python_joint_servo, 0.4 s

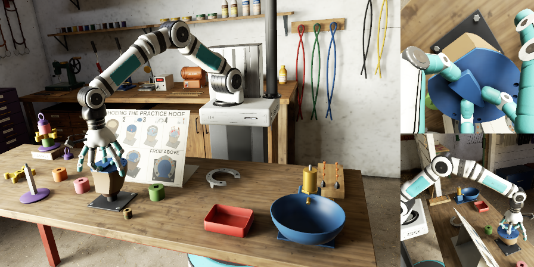R joints 26 44 75 0 61 154, 641 -285 139, 0 0 -100, -100 0 0, 37, tips 0 -26 133, 89 -29 145, 16 21 133, -16 21 133, -89 -29 145. Torso joints 681. Base. Camera 1463 436 596, -87 -37 -33, -36 93 -9
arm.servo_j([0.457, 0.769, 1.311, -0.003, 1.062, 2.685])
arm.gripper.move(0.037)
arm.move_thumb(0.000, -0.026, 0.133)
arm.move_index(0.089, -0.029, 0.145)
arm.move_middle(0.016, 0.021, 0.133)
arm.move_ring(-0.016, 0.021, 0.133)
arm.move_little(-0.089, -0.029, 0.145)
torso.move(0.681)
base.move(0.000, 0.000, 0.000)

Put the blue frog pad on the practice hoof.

arm.servo_j([0.457, 0.770, 1.310, -0.003, 1.061, 2.686])
arm.gripper.move(0.048)
arm.move_thumb(0.000, -0.033, 0.132)
arm.move_middle(0.019, 0.026, 0.133)
arm.move_ring(-0.020, 0.026, 0.133)
arm.move_little(-0.090, -0.029, 0.145)
